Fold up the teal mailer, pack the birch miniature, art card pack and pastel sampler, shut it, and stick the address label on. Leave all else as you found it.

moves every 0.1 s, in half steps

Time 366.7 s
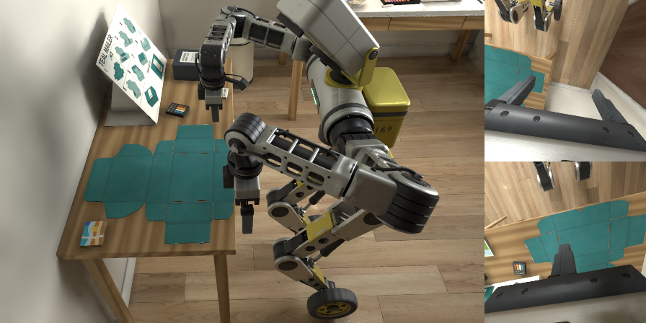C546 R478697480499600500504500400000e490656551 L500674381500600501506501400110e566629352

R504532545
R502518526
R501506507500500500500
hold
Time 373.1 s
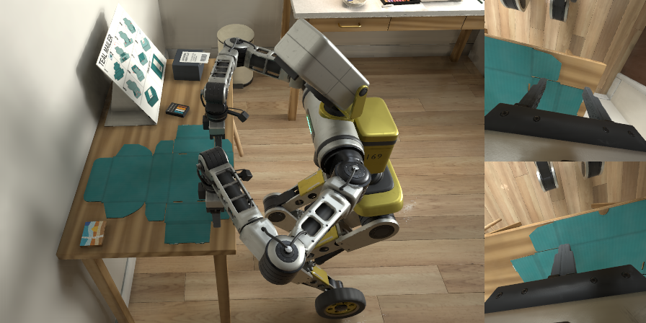C546 R478732486500600500504500400000e492687557 L481732417500600500504500400070e520689358

R499540499499498499500 L501530499500500500460
R499534499 L500530500499500501460
R499528499 L500528500
R500524500 L500518500
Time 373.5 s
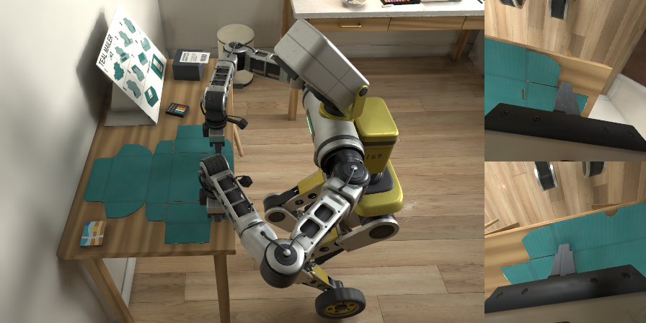C546 R478739486500600500504500400000e492691557 L481737417500600499504499400000e520691358

R500520500
R500518500
R500520500
R500522500
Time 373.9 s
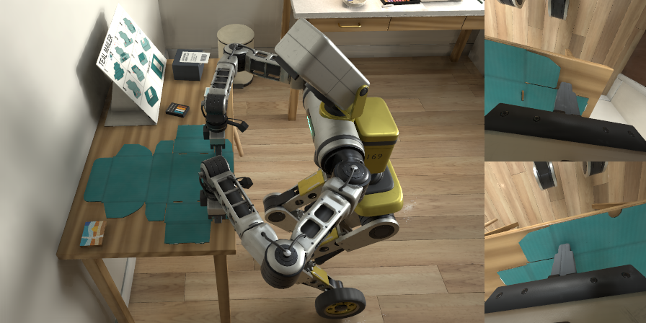C546 R478742486500600500505500400000e492693557 L481739417499600499504499400000e520692358

L499502499
hold
hold
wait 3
L496500501
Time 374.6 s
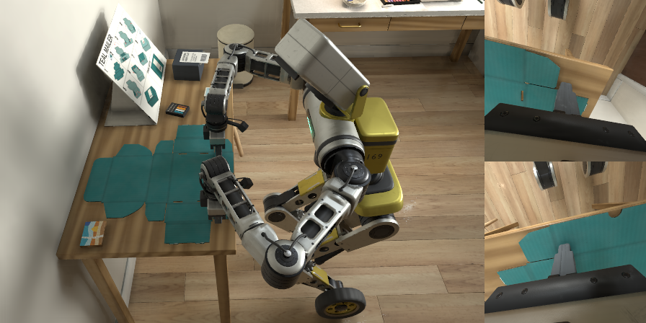C546 R478742486500600500505500400000e492693557 L481739417500600499504499400000e520692357

hold
hold
hold
L500510503501498499500
L500520503
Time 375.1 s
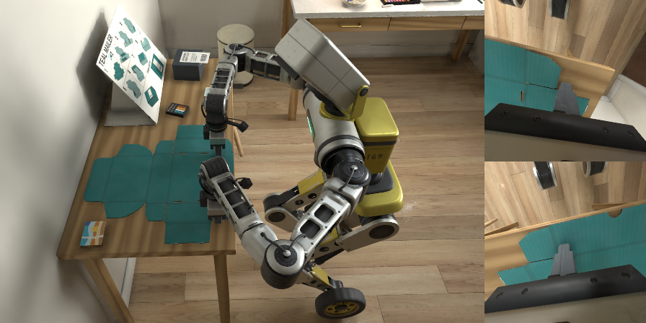C546 R478742486500600500505500400000e492693557 L481740417500600500505500400000e520692358

L500520503501500499500
L498516504
L500510506
L498504507
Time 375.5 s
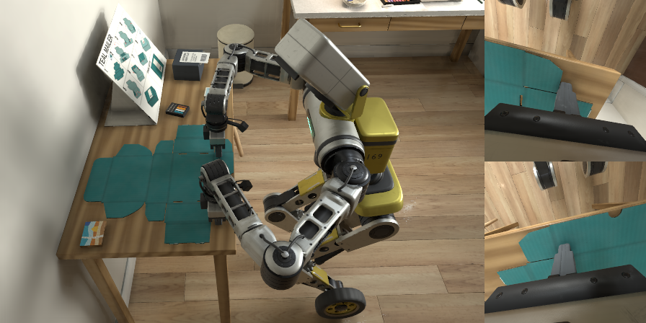C546 R478742486500600500505500400000e492693557 L481743418500600500505500400000e520694358

L498500507
L497498506
L498492507
L498482507
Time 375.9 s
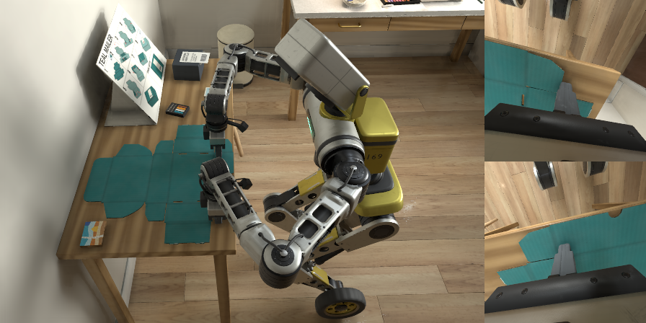C546 R478742486500600500505500400000e492693557 L481742419500600500505500400000e519693358

L498472510
L498466515
L498462524
L497462532
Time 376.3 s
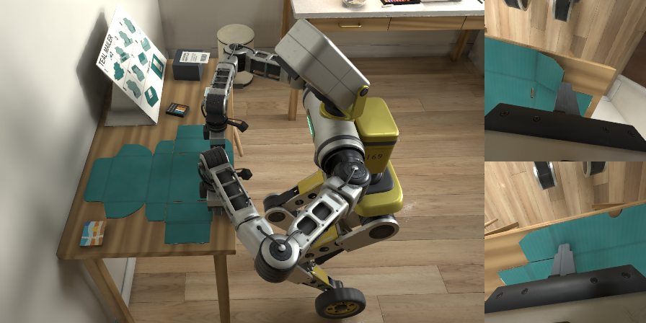C546 R478742486500600500505500400000e492693557 L481734422500600499505499400000e517690360

L497470547
L495484559503500500500e466484537
L494502576511500500500e469492534
L494522587521502499500
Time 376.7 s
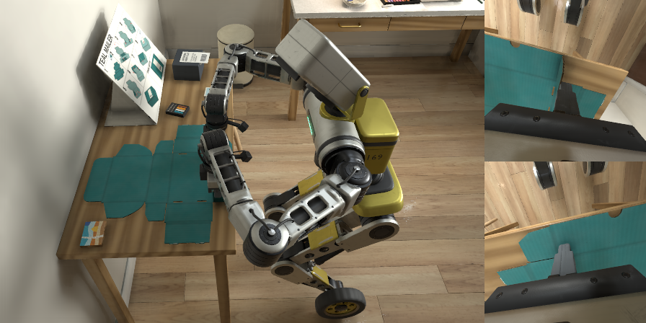C546 R478742486499600500505500400000e492693557 L481729432500600502506502400000e511686367

L494538579523502501500
R500516503 L498534559520500501500
R499494517 L497538535511500500500
R497472538 L498536515506500500500
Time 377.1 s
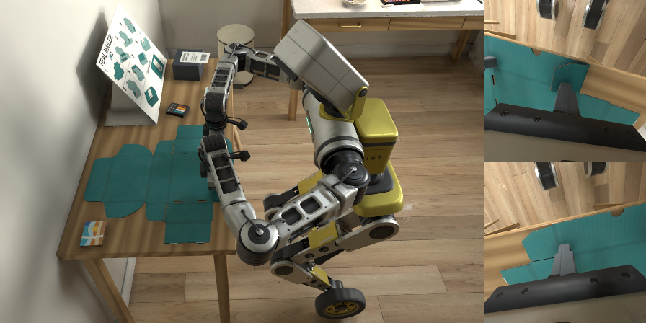C546 R478741489501600500504500400000e492693558 L480738446500599515505515401000e507692371

R496472564e530482556 L500528506
R497488582 L500522500
R496504588 L500516500
R497508582 L500512500
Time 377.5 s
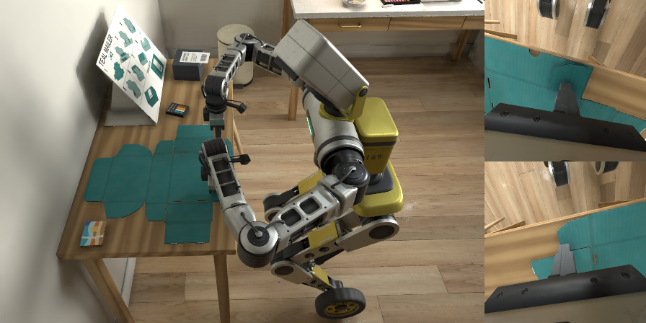C546 R477739506500600500504500400000e501691572 L480741446499599516505516401000e507694371

R497506549
R498502515
R500500500
R500500500
R500502500
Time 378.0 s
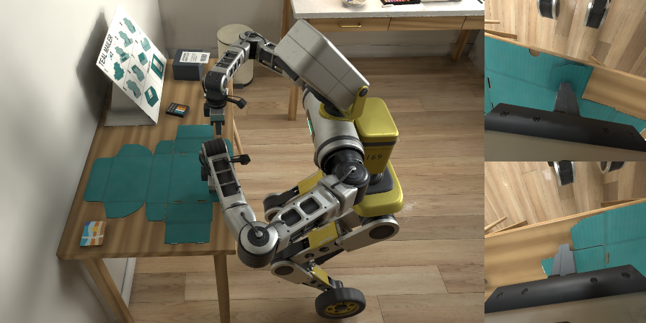C546 R477739510501600500504500400000e505692577 L480741446499599516505516401000e507695371

R499512499
R499522496
R500520494
R502514496
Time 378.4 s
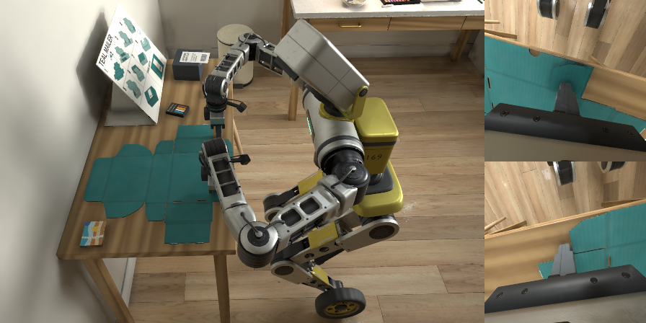C546 R477742510501600500504500400000e504693577 L480741446499599516505516401000e507695371

R500508494
R499504493
R499504493
R499502490
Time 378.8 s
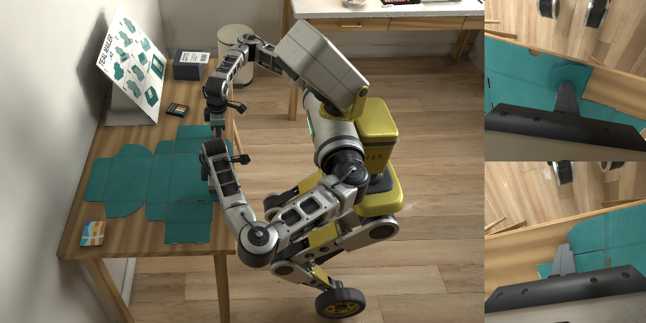C546 R477743509500600500504500400000e504694576 L480741446499599516505516401000e507695371

R500494492
R500484492
R500472489
R501464483 L500512500
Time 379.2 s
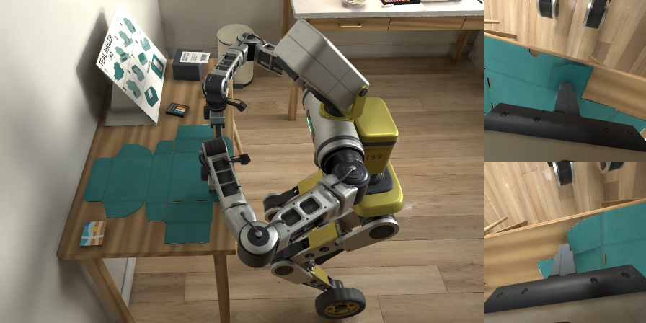C546 R477740508501600501504501400000e503692575 L480741446499599516505516401000e507695371

R500460476
R501462466
R502472452e477478467
R503484438496498501500
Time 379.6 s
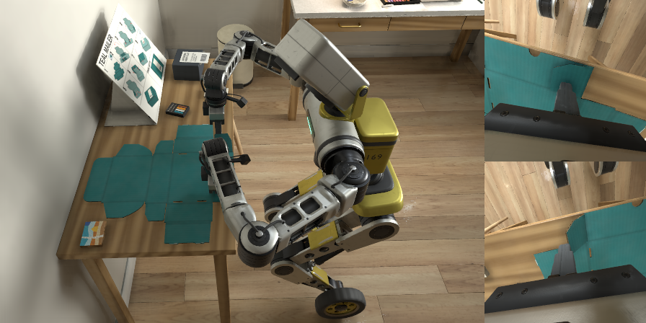C546 R478730501500600501504501400000e499688570 L480741446499599516505516401000e507695371

R503502421486498499500
R502512417479500498500
R502522428477500499500
R502532443480500499500 L500506500
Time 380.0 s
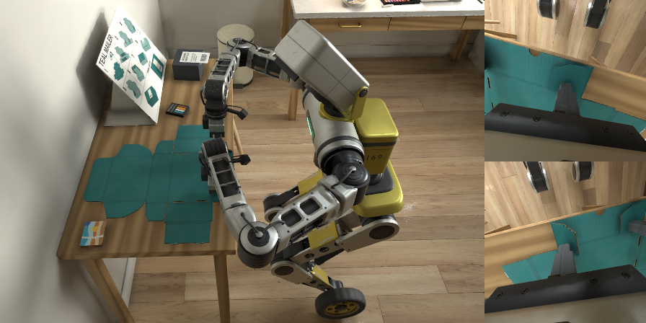C546 R478733486501599489504489401000e494690562 L480741446499599516505516401000e507695371

R501536466 L500476503
R501536483 L498440504
R500530494 L487416504
R501522499 L472418499
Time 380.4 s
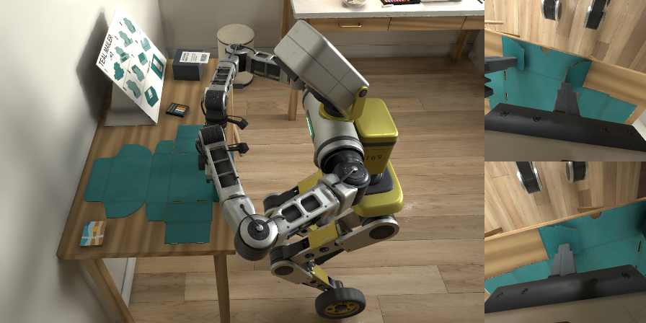C546 R478741481501599484504484401000e493695560 L478728447500599516505516401000e506690373

R501516501 L445446494
R501516501 L420478490e483484529
L409506486e482492530
R500510500 L407520485
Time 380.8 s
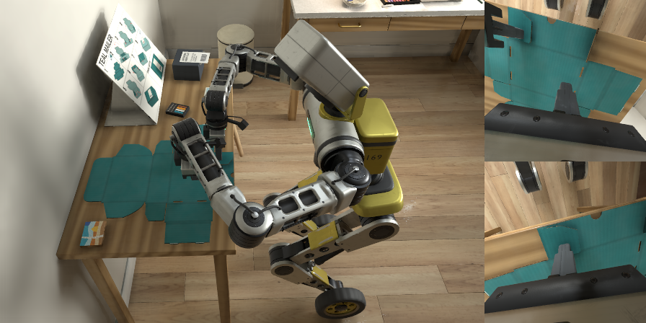C546 R478741481500599484504484401000e493695560 L461724444500599516505516401000e503686378

R501478499 L407528482
R497440497504500499500 L409532484
R482414501507500502500e494446481 L416538485
R464418506507500502500 L424548486
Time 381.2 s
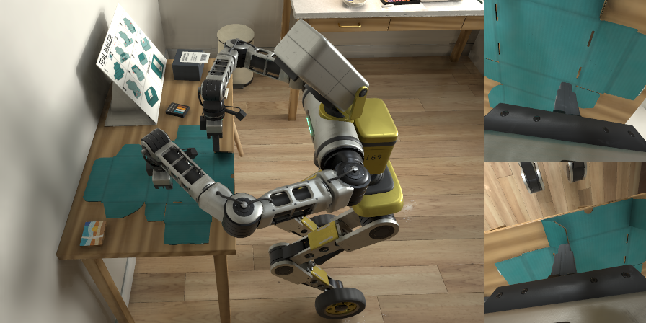C546 R477730481500599487504487401000e492689558 L444730441500599516505516401000e498689387

R438448519506500500500 L448558491
R419482534506500500500 L472558496500500500500
R413506547506500500500 L489546500
R417518558507500502500 L497528500
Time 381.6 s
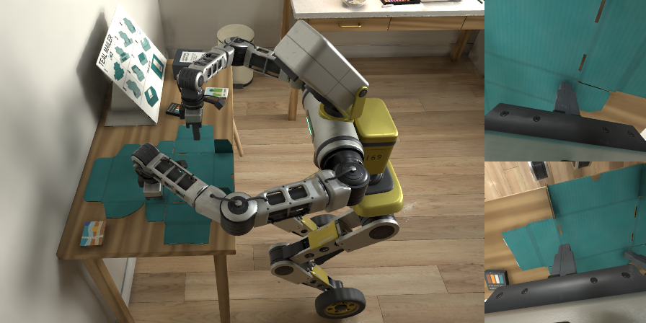C546 R459724489501600491504491400000e492685556 L436742440500599516505516401000e496694392

R421522562507500502500 L500520500
R423522561507500502500 L499518499
R423530561507500502500 L499518499
R424538556507500502500e495508491
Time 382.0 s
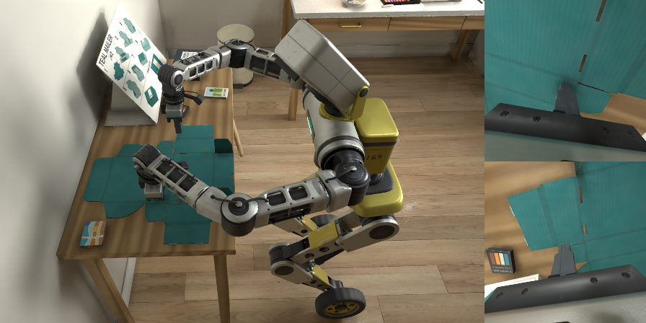C546 R445729501501600496504496400000e492688556 L436742440500599517505517401000e496695392

R433552545507500502500e492510486
R445560532506500500500
R467544517 L499518499
R488516505501500501500
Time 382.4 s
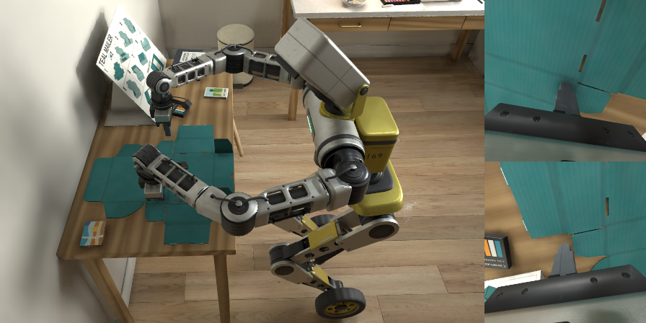C546 R433739508501600499505499400000e490691553 L436742440500599516505516401000e496694392

hold
hold
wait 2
R497502500
R496502498
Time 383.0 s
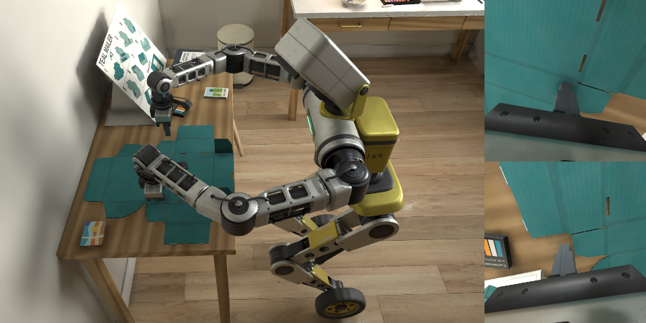C546 R433739509500600499504499400000e490691553 L436742440500599517505517401000e496694392

hold
hold
hold
R501512499500502500500
R506522497
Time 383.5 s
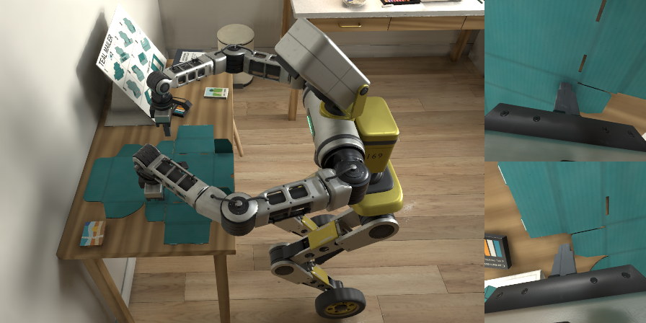C546 R433740508500600499504499400000e490691553 L436742440500599517505517401000e496694392

R503522497500502500500
R499516496
R499510493
R499506493
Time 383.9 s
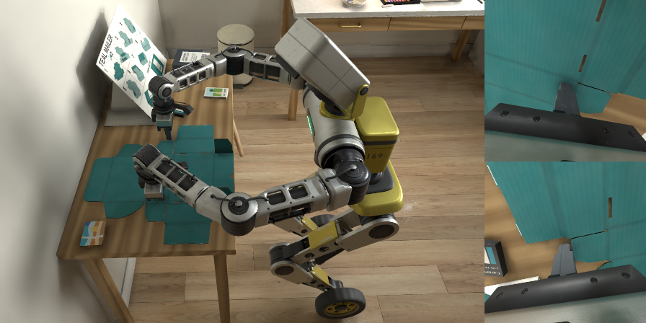C546 R434743508500600500503500400000e490693553 L436742440500599516505516401000e496694392

R500504492
R500502489 L500518497
R499494490
R499484493
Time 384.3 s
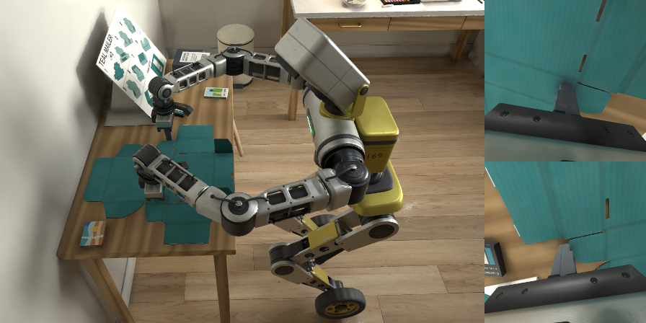C546 R434742507500600500503500400000e490693552 L436742440499599517505517401000e496694391

R498472489
R499466484
R500460476
R500460465
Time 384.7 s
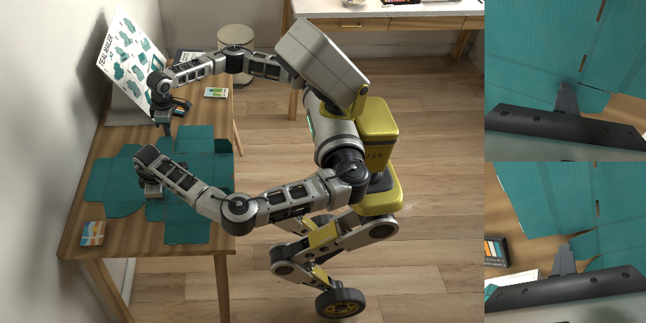C546 R434735505500600500503500400000e489689550 L436742440499599516505516401000e496694391

R501470450
R500484438
R500504421489498500500
R502514417480500499500e491508467
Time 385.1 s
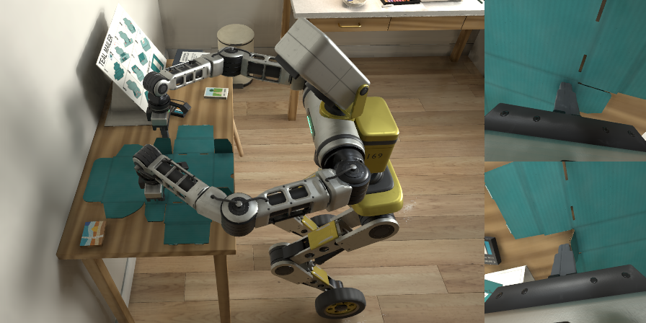C546 R434730495500600499503499400000e487688542 L436742440499599517505517402000e496694391

R502524428479500498500 L500518500
R501532445482500498500 L500514497497500500500
R500538465489500500500 L499492482493500498500
R499536482496500501500 L500470459490502498500
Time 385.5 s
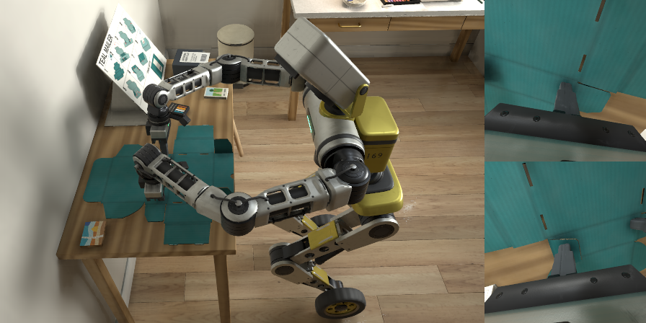C546 R435736481501599485503485401000e486692538 L436742440499599515505515401000e496693391

R500530494 L500470435489502500500
R500522500 L500488418486502499500
R500518503 L501504409483502499500
R499516501 L502506417486502499500
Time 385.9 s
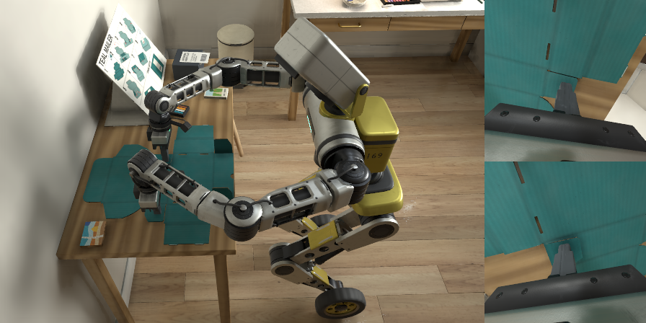C546 R435741479500599484503484401000e486694538 L436738424500600506504506400000e499691385

L502506449492500500500
hold
hold
R500516500 L500500500
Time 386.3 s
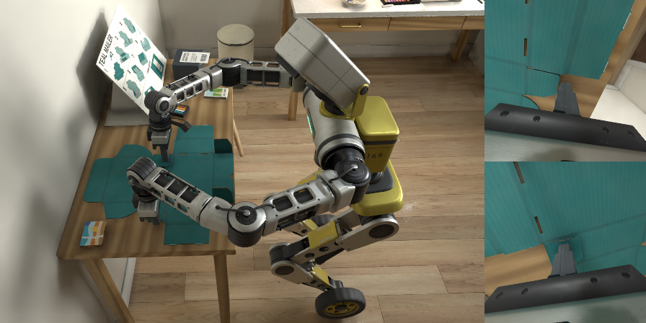C546 R435741479500599484503484401000e486694538 L437739415500600500503500400000e500691382

L499500499
L497502500
L497512500
L499522501
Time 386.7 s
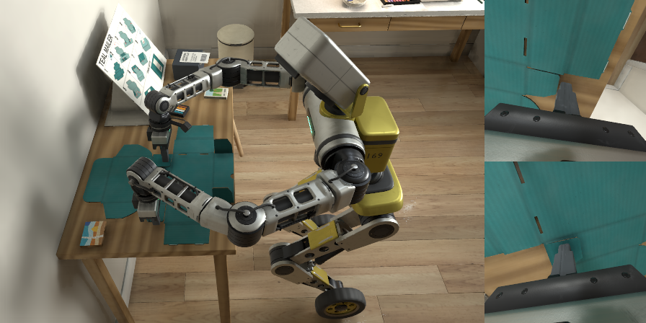C546 R435741479500599484503484401000e486694538 L437739415500600500503500400000e500691382

L499522501
L497516503
L498510504
L500504506
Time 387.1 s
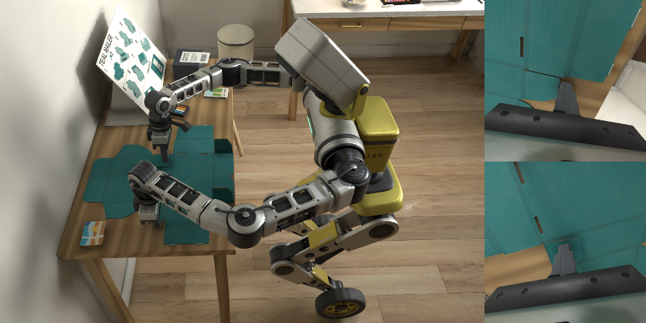C546 R435741479500599484503484401000e486694538 L437743416500600500503500400000e500693382

L498502507
L498500507
R499516501 L498492507
Re501506501 L498482507e498484504
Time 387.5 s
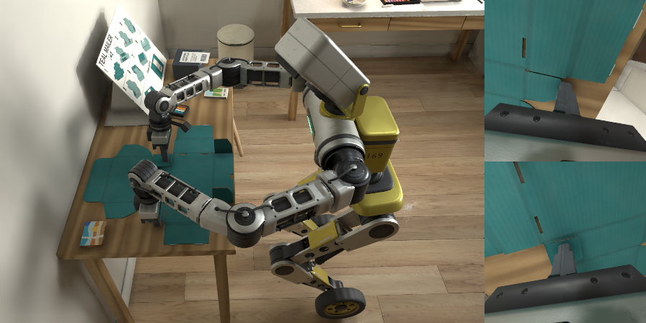C546 R435741479500599484503484401000e486694538 L437743416500600500504500400000e500693383

L498472513
L498466515
L498460524
L499462534
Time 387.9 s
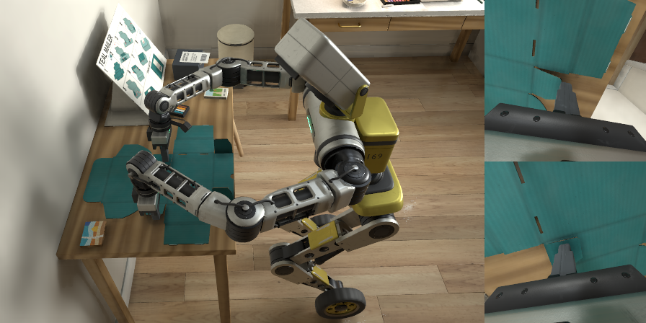C546 R435741479500599484503484401000e486694538 L436735418500600499504499400000e499688385

L498470548
L496486561
L497502579511502500500
L496522590521502499500
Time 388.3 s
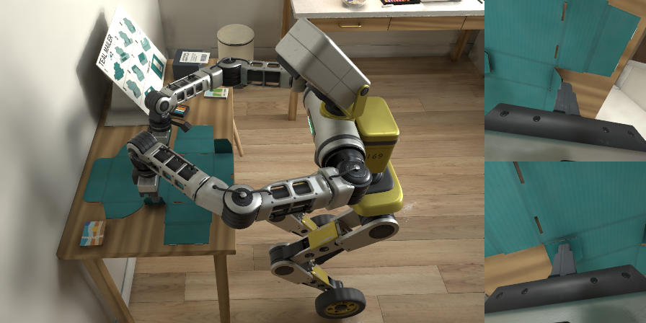C546 R435741479500599484503484401000e486694538 L436728427500600500504500400000e496685392

L497548579523502498500e492526518
R499510501 L496562558518502499500
R499484499504500502500 L497540535511500500500
R500452494505500506500 L499536517
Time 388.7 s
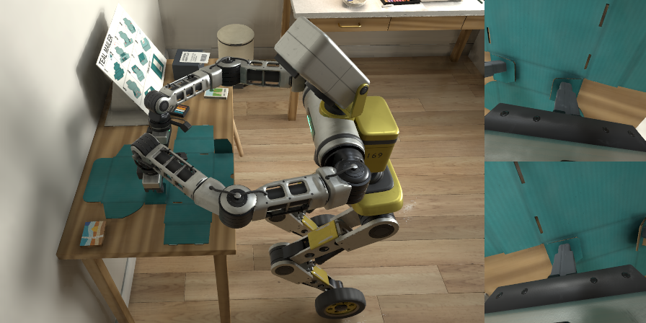C546 R434740479500599485503485401000e486693538 L436737443500599515503515401000e495691395

R507422490505500509500 L500528506501500501500
R519420488508500509500 L501522501
R545442483508500509500 L500516500
R567470479507500507540 L499512499
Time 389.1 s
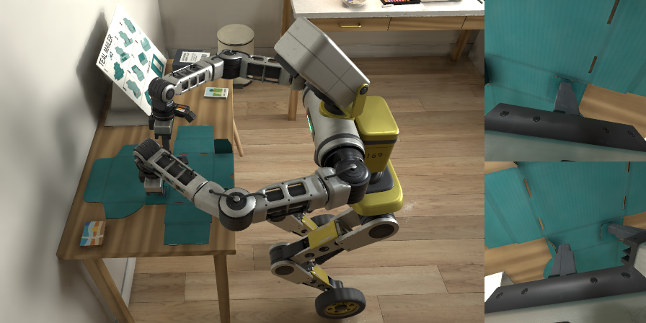C546 R440725476493599490504490401000e486685538 L436741444499599516503516401000e495693395

R577502480507502507540e506488524
R576528479507502507540e505498520 L499506499
R566550486507500507540e501516513 L499476501496500501500
R550564489507500507537 L497440503493500507500
